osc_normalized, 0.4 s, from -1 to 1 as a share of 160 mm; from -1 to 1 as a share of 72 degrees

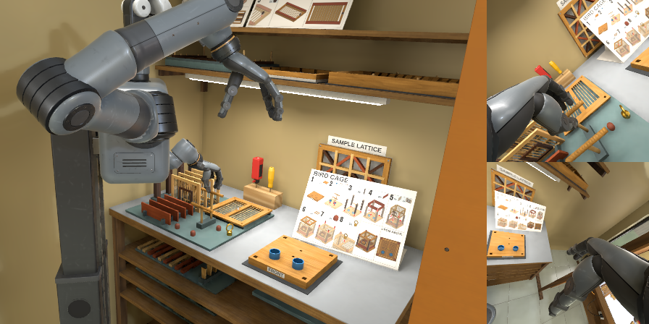R 300 -241 1441, 0 0 -100, 100 0 0, 96, tips 17 -13 122, 29 106 123, 6 107 125, -18 107 121. L 322 398 1020, 13 8 -99, -84 -53 -15, 26, tips 17 -26 124, 25 -68 125, 6 -68 125, -13 -40 67. Camera 95 -1093 1588, 22 93 -29, 98 -21 6

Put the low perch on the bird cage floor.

[0.000, 0.001, 0.000, 0.000, 0.000, 0.000, -1.00, 0.000, 0.000, 0.000, 0.000, 0.000, 0.000, 0.000, 0.000, 0.000, 0.000, 0.000, 0.000, -0.219, -0.016, -0.243, 0.007, -0.015, 0.083, 0.46, 0.000, 0.000, 0.000, 0.000, 0.000, 0.000, 0.000, 0.000, 0.000, 0.000, 0.000, 0.000]
